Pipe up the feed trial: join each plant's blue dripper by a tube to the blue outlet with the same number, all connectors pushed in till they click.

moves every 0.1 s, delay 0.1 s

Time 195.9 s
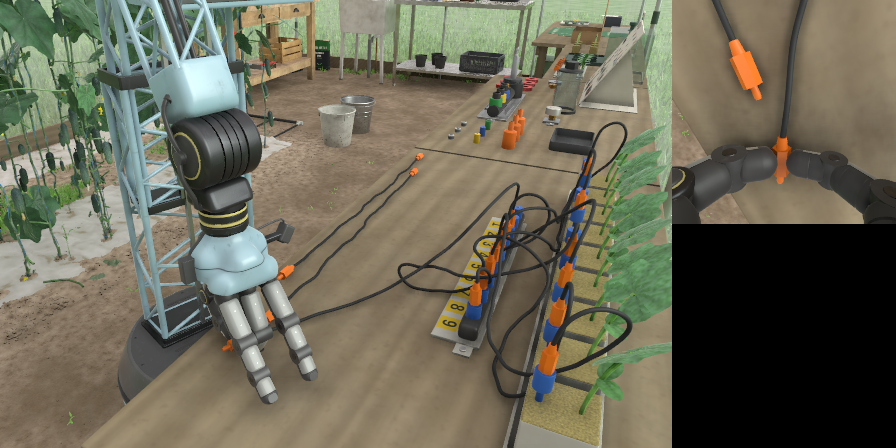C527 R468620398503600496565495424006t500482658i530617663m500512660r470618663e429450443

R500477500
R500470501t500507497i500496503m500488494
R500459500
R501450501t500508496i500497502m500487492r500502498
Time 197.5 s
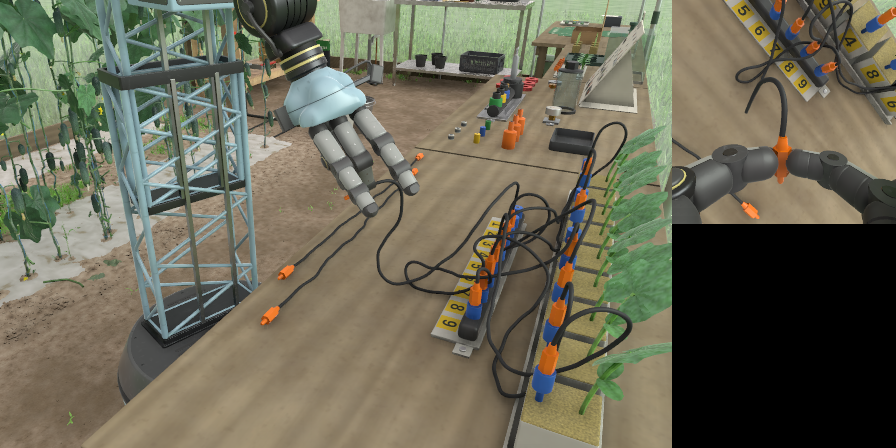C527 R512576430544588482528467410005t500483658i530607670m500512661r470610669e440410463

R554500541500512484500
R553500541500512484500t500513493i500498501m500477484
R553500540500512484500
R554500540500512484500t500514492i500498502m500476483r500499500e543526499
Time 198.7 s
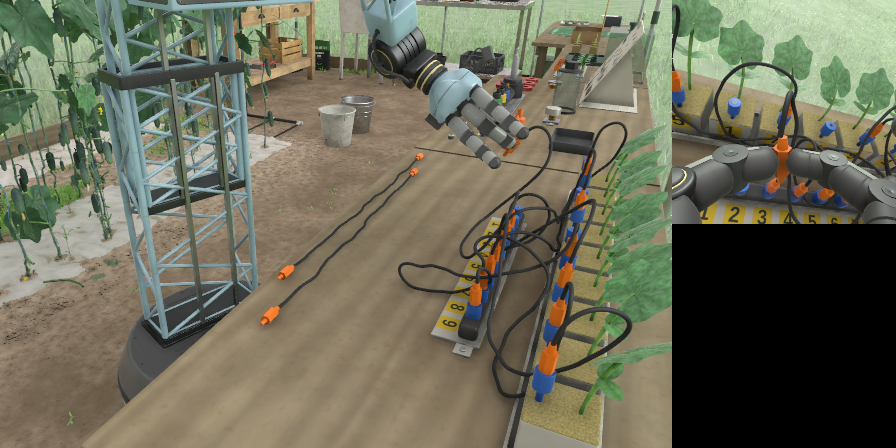C527 R581574479573547450457474413005t500483658i530600674m500512661r470603672e495442468

R555500540498509483500i500498501r500496502
R555500541497508484500t500518489i500498501m500470476r500496502
R555500541497508484500
R556501541497508483500t500519488i500497501m500469474r500497501
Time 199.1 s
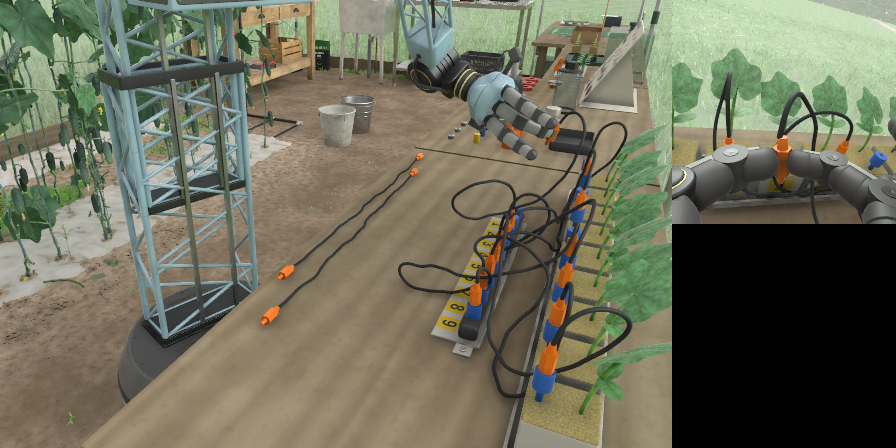C527 R604574496574529439441484421005t500483658i530598675m500512661r470598675e514463479

R555504539497507483500
R551509537497506485500
R538517527497504489500
R523525516498502493500
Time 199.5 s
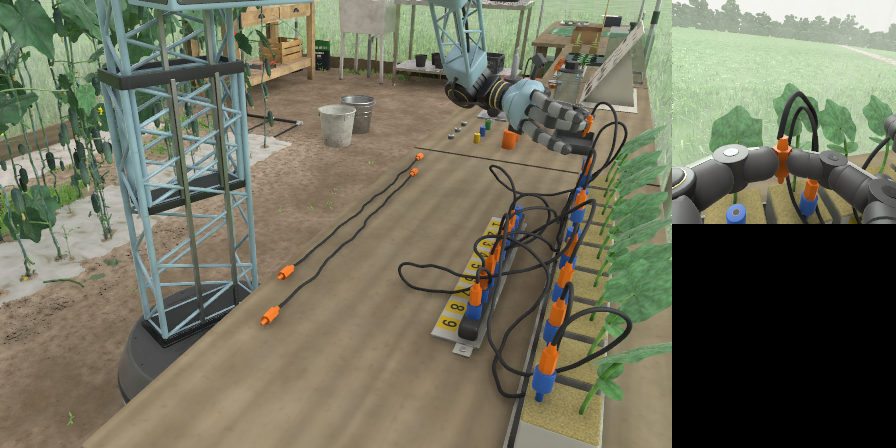C527 R626575512571510430430496428005t500484658i530595676m500512661r470595676e530483498

R510525506499501496500
R503521501
R500512500
R500504499
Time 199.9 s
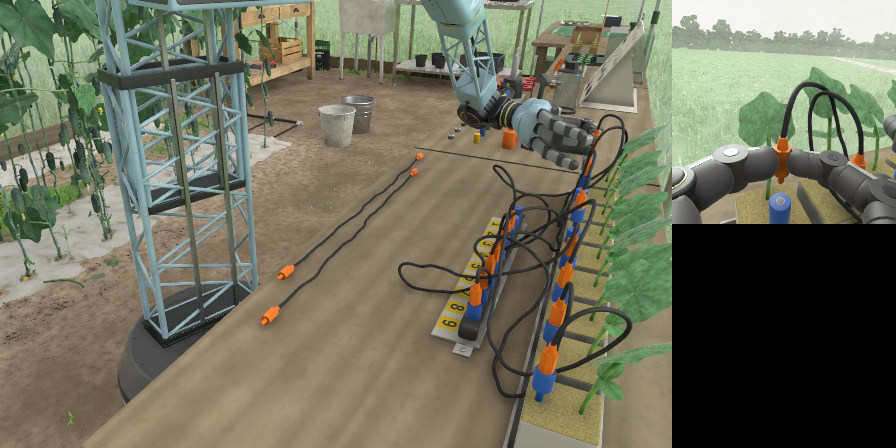C527 R632585517569504428428500431005t500484658i530595676m500512661r470595676e535496507

hold
hold
hold
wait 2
R499502500
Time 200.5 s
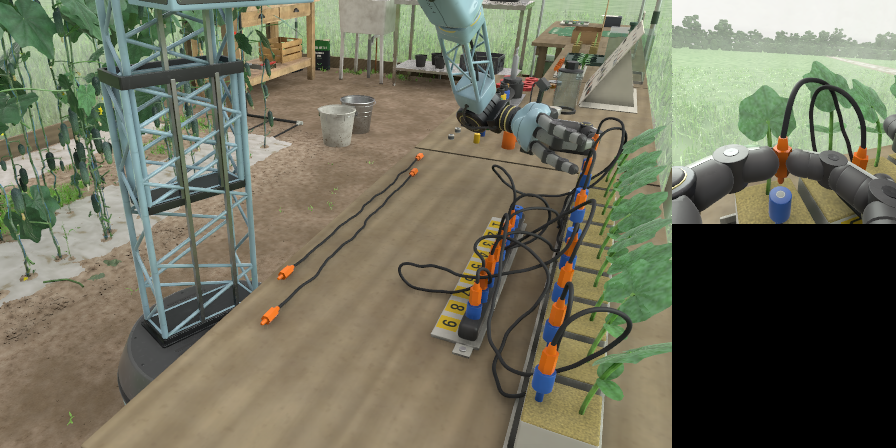C527 R632586517570504428428500430005t500484658i530595676m500512661r470595676e534497507

R499505501
R499505501
R499504500
R499504500
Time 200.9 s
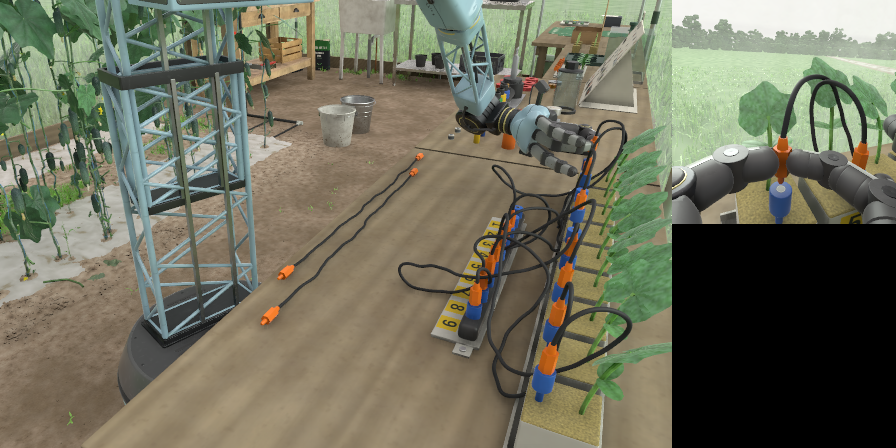C527 R632587517570504428428500430005t500484658i530595676m500512661r470595676e535498508

R500506500
R500507500
R500509500
R500511500
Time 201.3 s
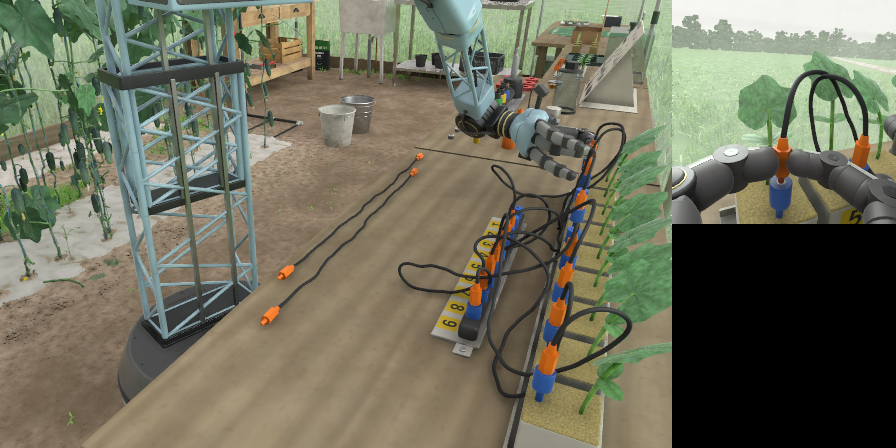C527 R632590517570504428428500430005t500484658i530595676m500512661r470595676e535500508

R500514500
R500516500t500519487i500499501m500469476r500499501
R499518500
R499517500
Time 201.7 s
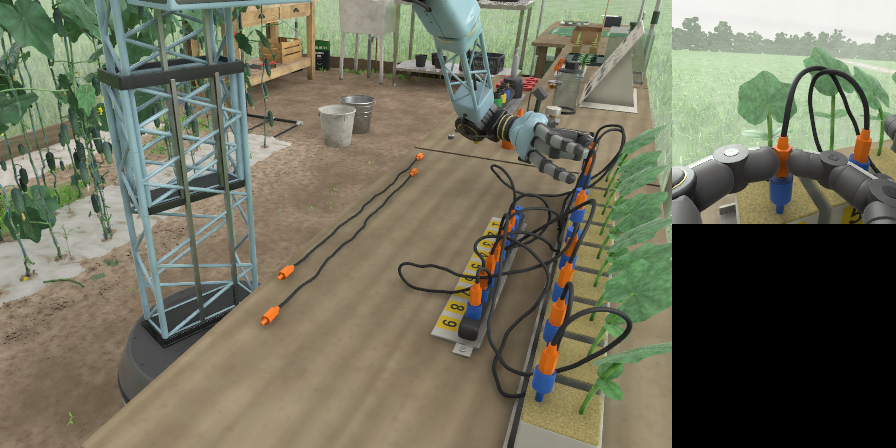C527 R632591517570504428428500430005t500484658i530595676m500512661r470595676e535502509

hold
hold
R500506500t500510494m500483489
R500502500t500499500m500499500
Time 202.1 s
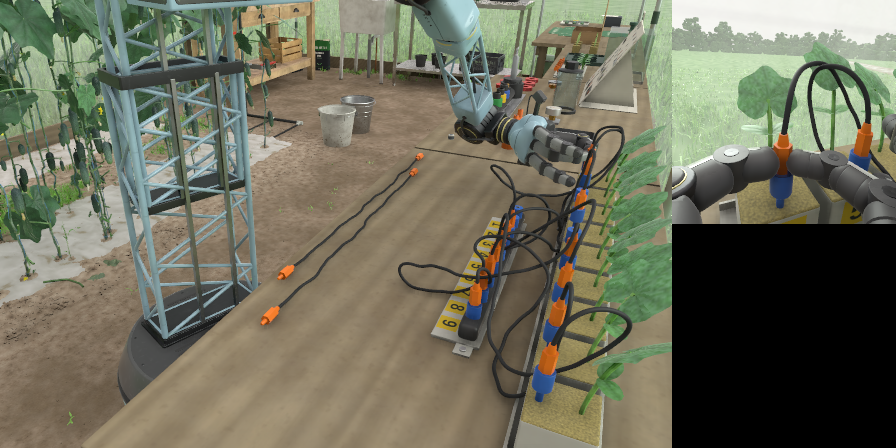C527 R632593517570504428428500430005t500484658i530594677m500512661r470595677e535503510

R500501500m500500501
R500500499t500499500m500501500
Rt500499500
R499499500t500498500m500501500
R492494508t500494500i500502499m500505500r500502499
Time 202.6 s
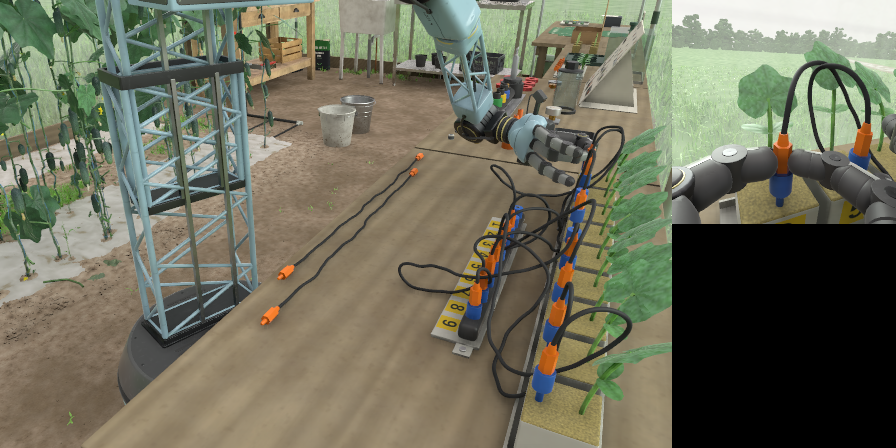C527 R632593517570505428428500430007t500483658i530594677m500513661r470594677e535502509

R483488518502500501500t500491500i500516491m500511499r500516491
R473484529507500506500t500492500i500520488r500522487
R465481536512500512500t500496500r500522486
R460479541516500516500i500514491m500502500r500514490
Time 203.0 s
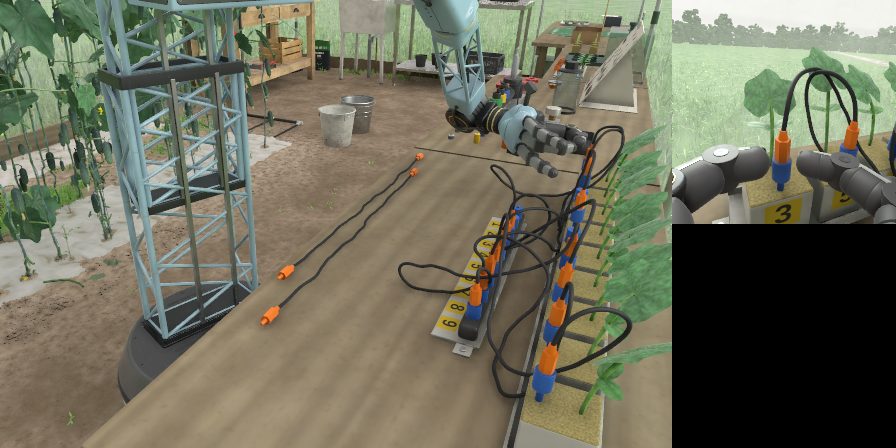C527 R625589524570510429429500430023t500475658i530607670m500522660r470608670e534498507

R459479543519501518500i500510493r500509493e487474474
R462483539522504518500i500508493e486484476
R467488531523508515500i500504496r500503497
R477496519522513511500i500503497
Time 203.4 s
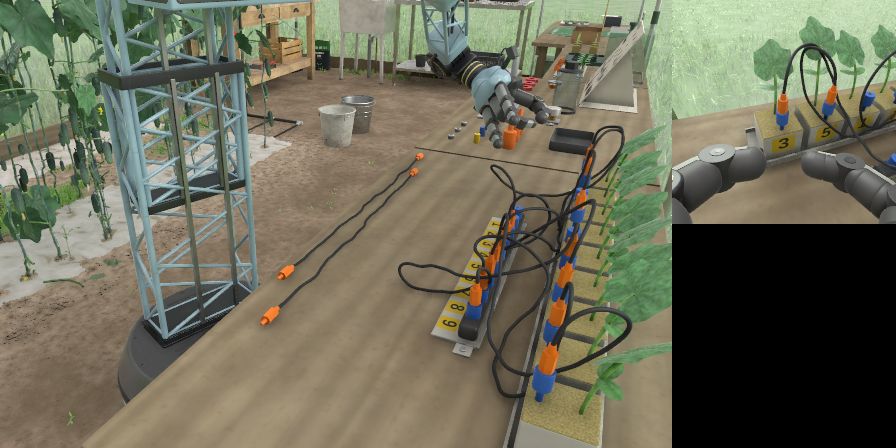C527 R609582541562544435427501431027t500474657i530620661m500524660r470623658e530487497

R484503509521517507500i500503497r500501499
R486507504520520505500r500504496
R484507503520521505500i500506495
R479506506520521505500i500507494r500504496
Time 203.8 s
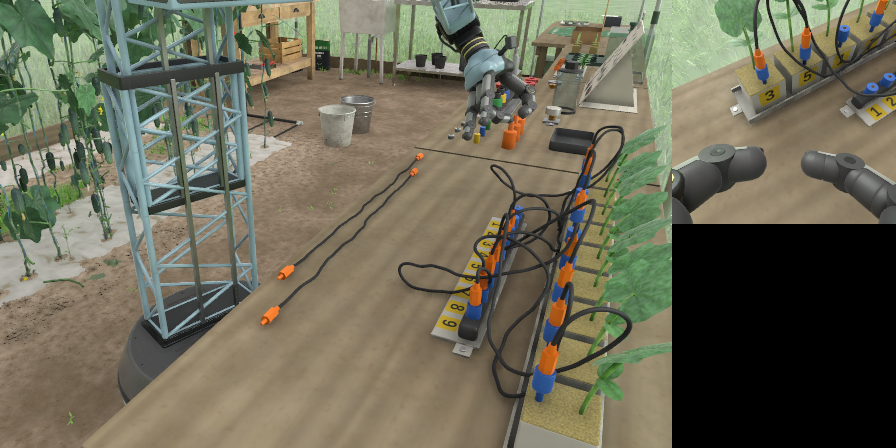C527 R600583546542569441413510451027t500474658i530618663m500524660r470622660e525492491

R475507507520520505500i500505496r500504496
R470507510519520504500i500503497e484516484
R466507512519521504500e483512483
R461507514520521505500
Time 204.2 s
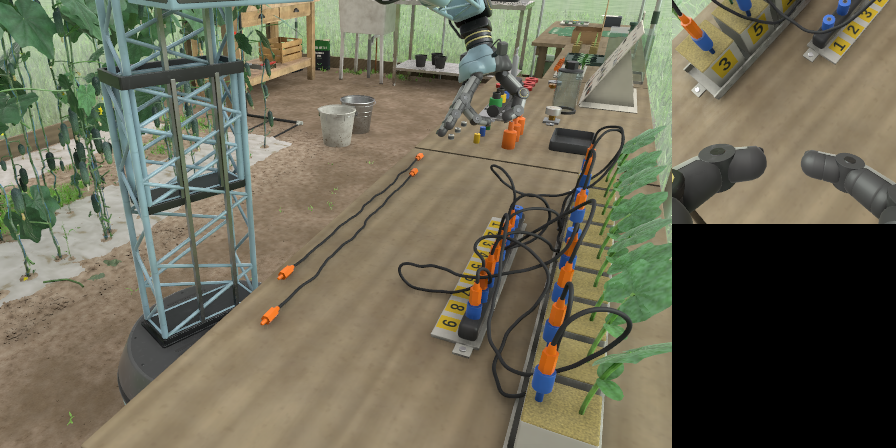C527 R589586549521586454403514482027t500474658i530623658m500524660r470622660e518501484

R456508515520520505500
R450509517520520505500
R447509519520520505500e458543479
R446515521519519505500
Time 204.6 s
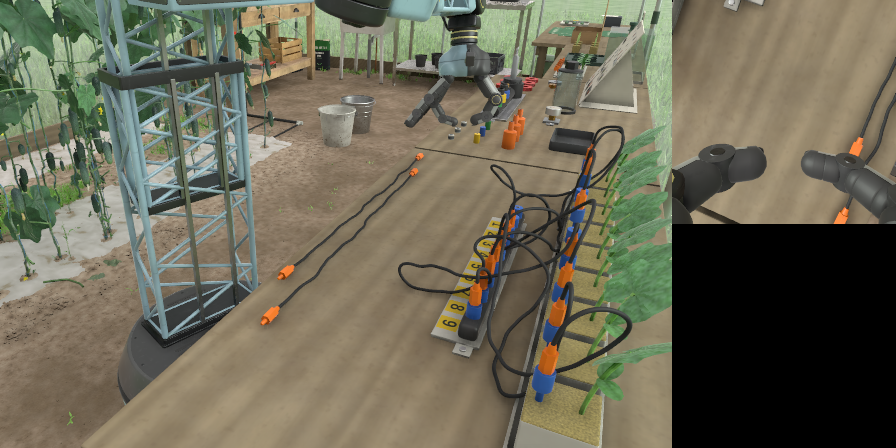C527 R571589556504597476401508515027t500474658i530625657m500524660r470622660e507512476

R448523519517518504500e460528482
R461532515512513503500e475504484
R477538509508507502500e488496490
R490537504504503502500
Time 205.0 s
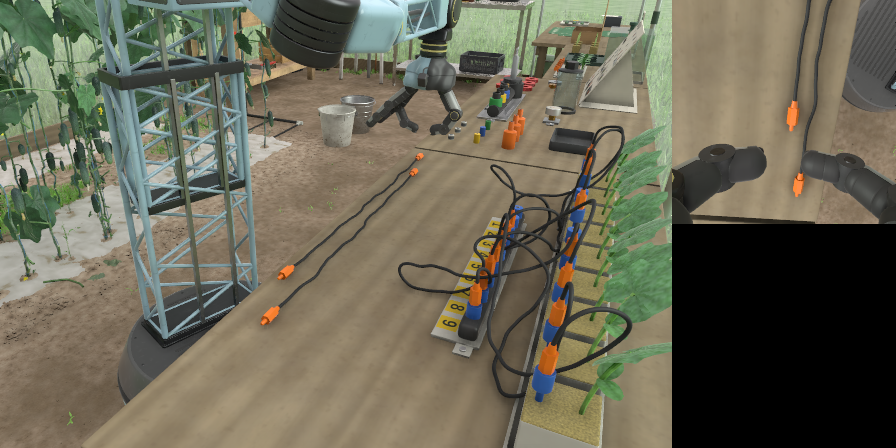C527 R551598564497600499408497540027t500474658i530625657m500524660r470622660e491523468

R496530501
R498517499
hold
hold
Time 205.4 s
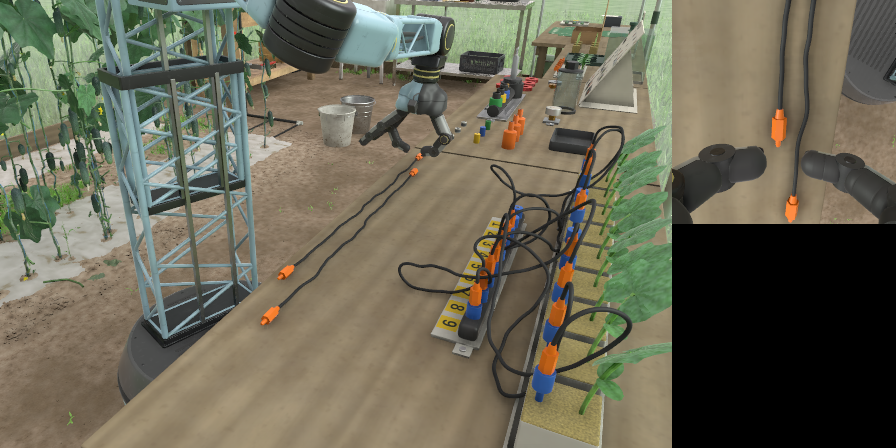C527 R548610565495600502409494542027t500474658i530625657m500524660r470622660e490525468

R500500500
R500501500
R499507498
R498513496500501500500e500495498
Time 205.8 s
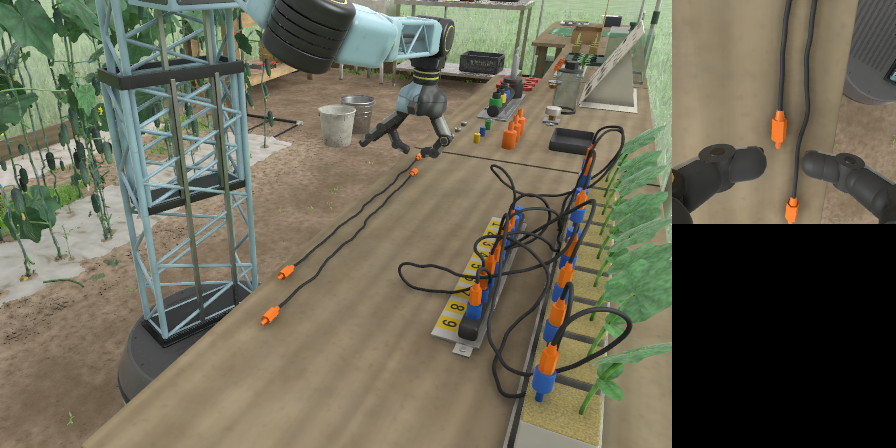C527 R548611565495600502409494542027t500474658i530625657m500524660r470622660e490525468

R498518495e504487497
R499518495500501499500e503491498
R499516497
R499513499t500502500m500498500r500503497
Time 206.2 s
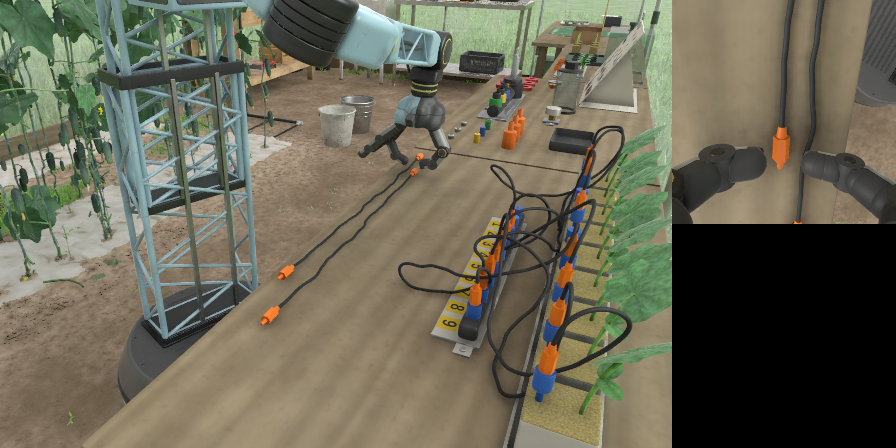C527 R548618563495600502410495543027t500474658i530625657m500524660r470622660e491522467

R500509500t500505500m500495500
R500507500
R500504499500501500500t500504500m500495500
Rt500503500m500495500
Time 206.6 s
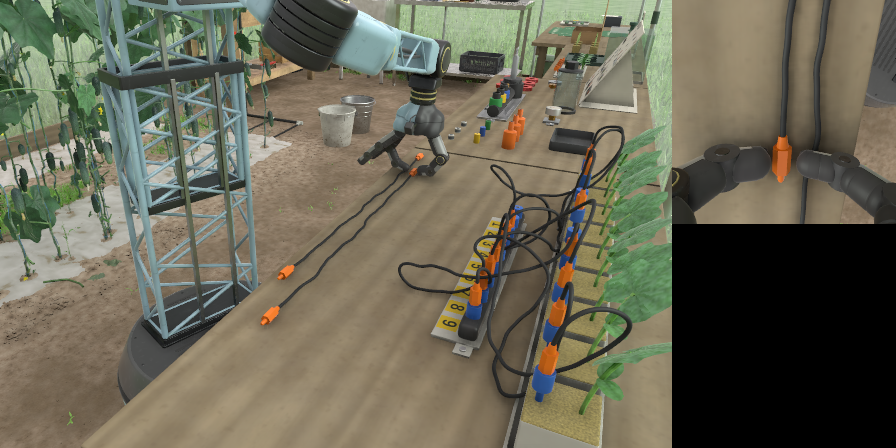C527 R548622563495600502410495543018t500478658i530625657m500520660r470621660e490524467

R500500500500500500500t500503500m500495500
Rt500503500m500495500
Rt500504500m500495500
Rt500504500m500495500
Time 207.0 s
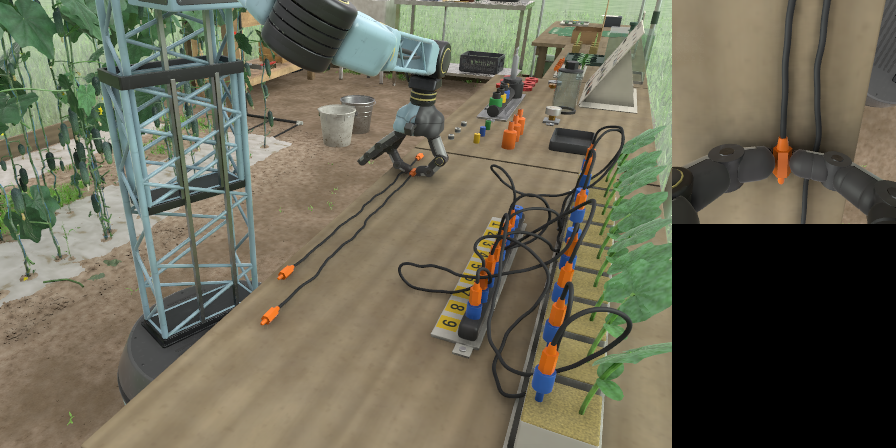C527 R548622563495600502410495543010t500481658i530625657m500514660r470621660e490524467

Rt500501500m500499500
Rt500502498i500498502m500495497r500502498
Rt500503498i500496504m500494497r500501499
R499499500i500495504
R499498500i500497503m500494497r500501499
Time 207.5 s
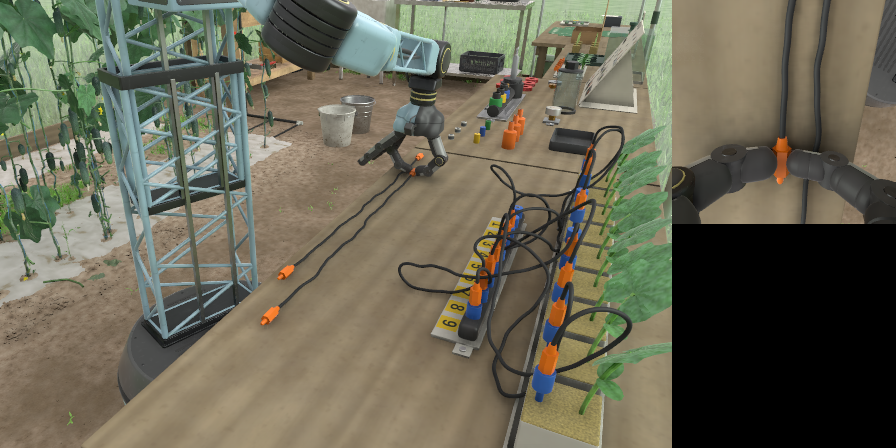C527 R548622563495600502410495543006t500482658i530623658m500512660r470620661e490524467

R500496500t500504498i500498502m500493496
R500494500i500497503m500492496r500501499
R500489500t500505498i500499501
R500485500t500506497i500499500m500491495r500501499
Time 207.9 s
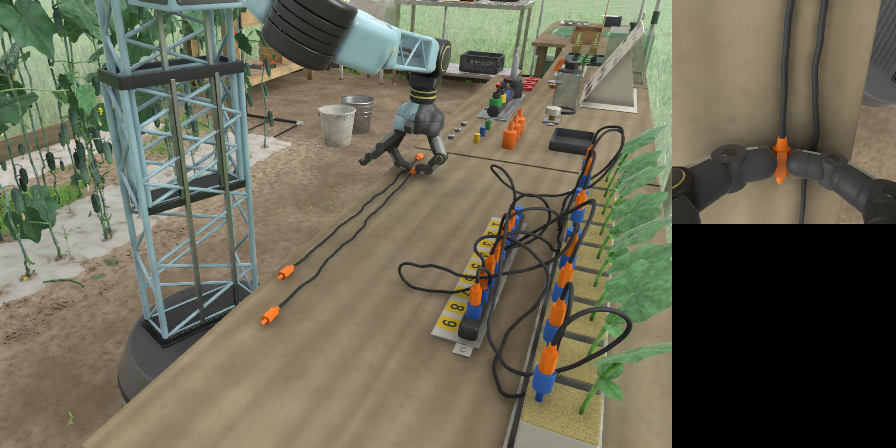C527 R547620563495600502410495543006t500482658i530620662m500512660r470617663e490524467

R500478500
R500471500t500507497i500499501m500489494e501487496
R501461498499499500500i500495504m500488493e502482495
R502453494497498500500e507472495
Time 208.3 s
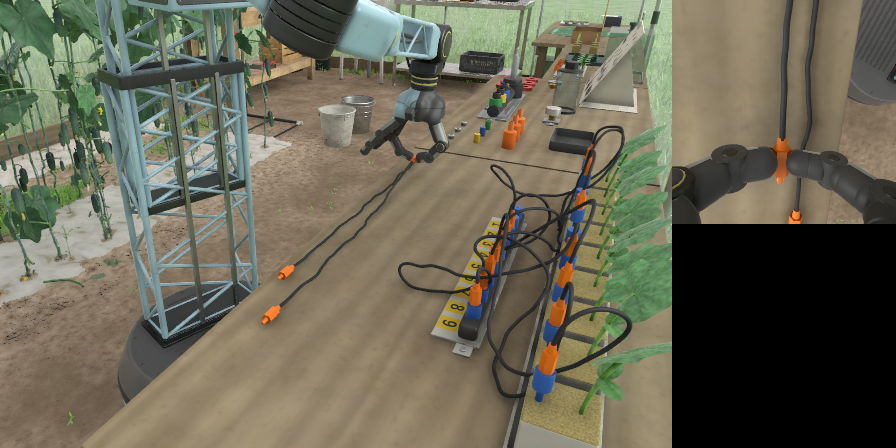C527 R547612563496600502410495543006t500483658i530618662m500512660r470615665e491519466

R507449485492495499500t500508496i500498501m500487493r500502498e515460498
R512452476486492499500i500499501m500486492
R516468466480489498500t500509495i500498501m500485491r500502498
R519485460476487498500e529457514
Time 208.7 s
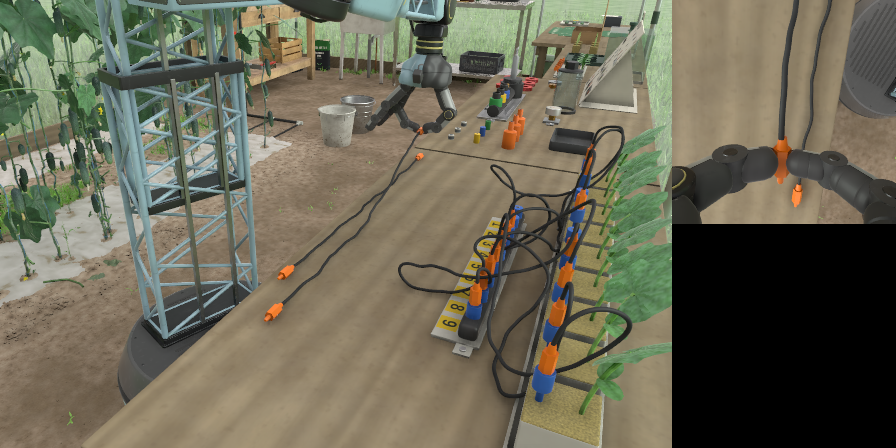C527 R550592557497600491407501538005t500483658i530614665m500512661r470613667e495504464

R520496457474486498500i500499501m500484490r500504497
R520498456474486497500t500510494i500497502m500483489
R519499456474486497500
R519499456474486497500t500511494i500499500m500482489r500503498e523474519
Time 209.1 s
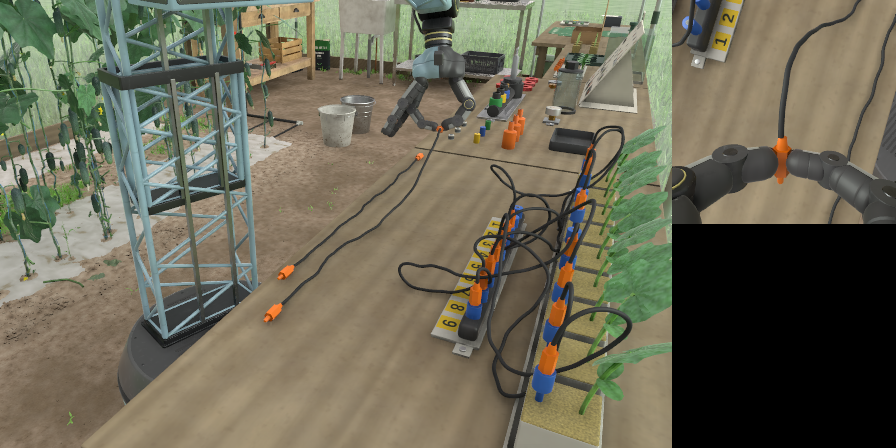C527 R558588539506591459402514516005t500483658i530612667m500512660r470612667e506487470

R520500456474486497500i500499500m500481488e520480518
R520500455474486497500t500512493i500497501m500480487r500501499
R519500455474486497500
R519500455474486496500i500497502m500479486r500499500
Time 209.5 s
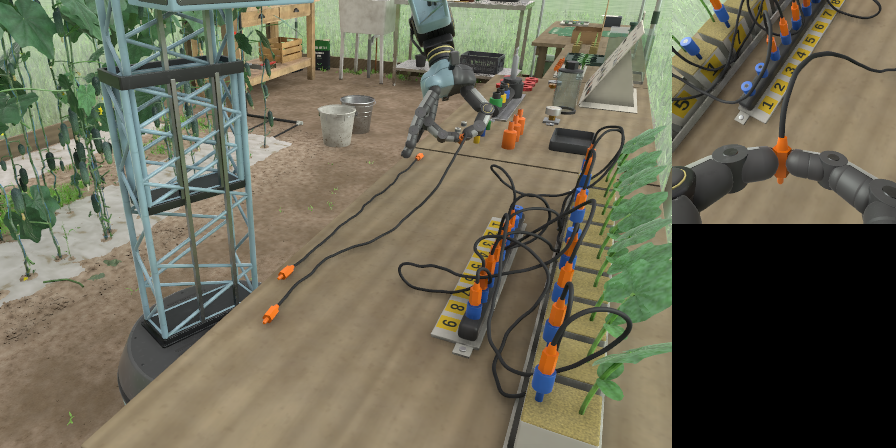C527 R567587520520571432402519491005t500483658i530608669m500512660r470614666e514477477

R519500455474485496500t500513493m500478486r500497502
R519500453474485497500t500513492i500498501m500478485r500495503
R518501454474486497500t500514492i500498501m500477485r500494504
R518502454475486497500
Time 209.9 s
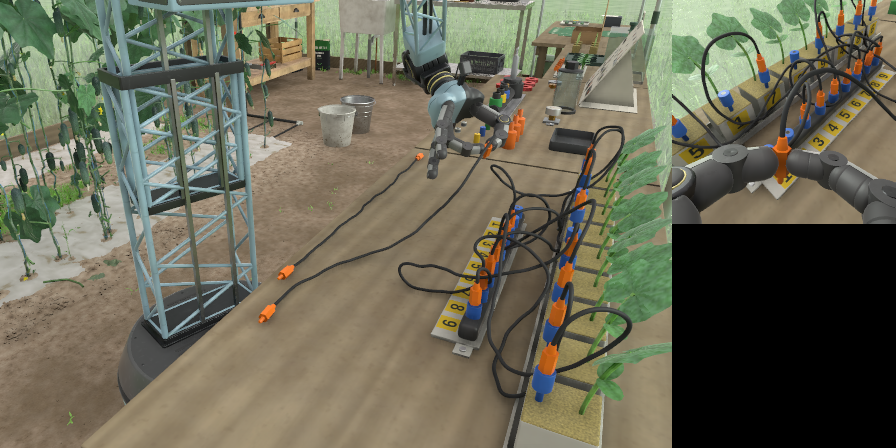C527 R575586501539542418408516464005t500483658i530605671m500512661r470611667e520473484

R518509455475486497500t500515491i500498501m500476483r500495503
R516517457477487497500
R511526471484491498500t500516490i500498502m500474482r500496502
R505531486492495499500t500517490i500498501m500473482r500496502
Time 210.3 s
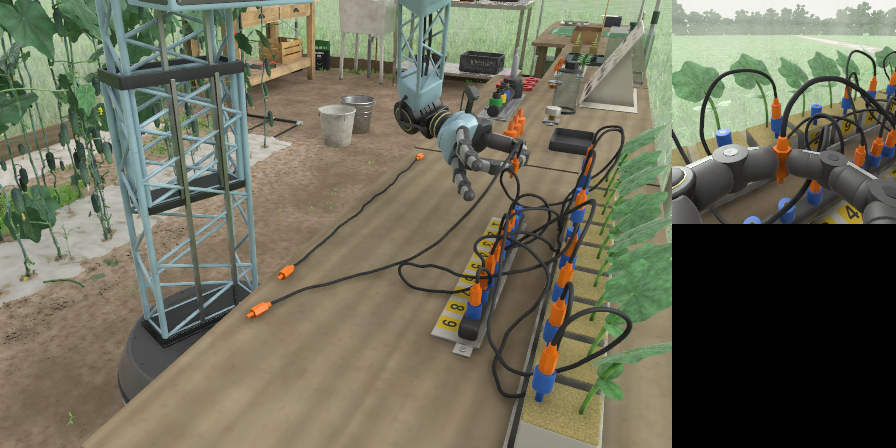C527 R583588483556511418417504444005t500483658i530603672m500512661r470605671e526478491

R501530496
R500524499t500518489i500497501m500472480r500496502
R500513500t500519488i500498501m500471479
hold
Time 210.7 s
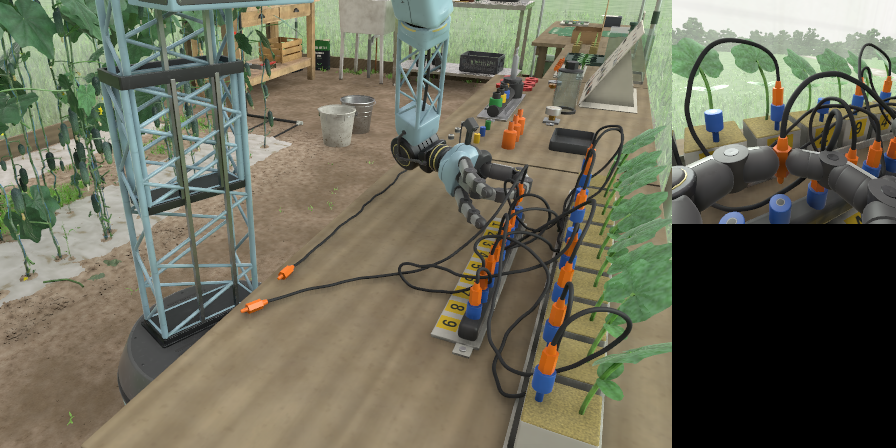C527 R585599479559504420420500441005t500484658i530600673m500512661r470601673e527490494

Rt500519487i500498501m500469477r500498501
hold
Rt500520487i500498501m500468476r500497501
hold
Rt500521486i500497501m500467475r500497501
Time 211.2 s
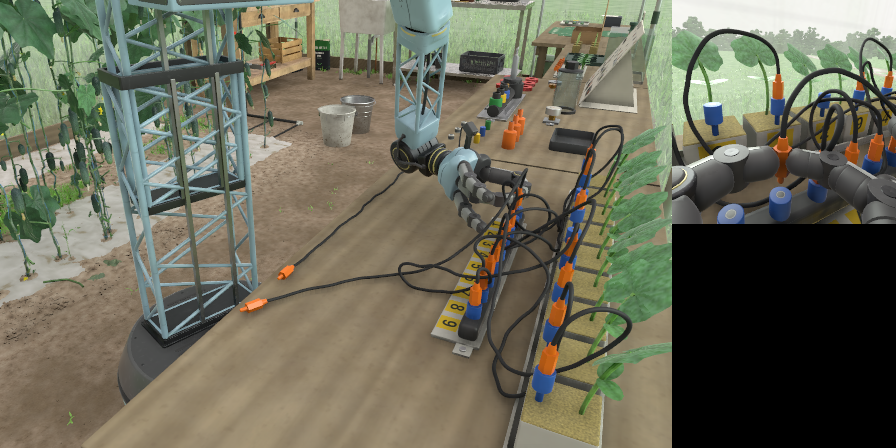C527 R585601479560505420420500440004t500484658i530598675m500512661r470597675e527491494

R500501499
R500504499
R500506500
R500506500
R500505500
